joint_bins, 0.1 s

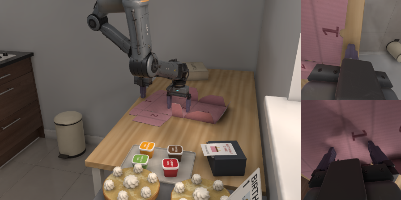R joints 1 1 -50 76 -7 -76 4, 283 39 14, 0 0 -100, 80 -60 0, 94. L joints -34 34 -25 107 -22 -60 -67, 126 248 12, -2 2 -100, -80 60 3, 0. Torso joints 695. Base. Camera -83 -1285 648, 15 91 -39, 99 -17 -2

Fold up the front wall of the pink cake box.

128 128 128 128 128 128 128 255 128 128 128 128 128 128 128 0 128 128 128 128
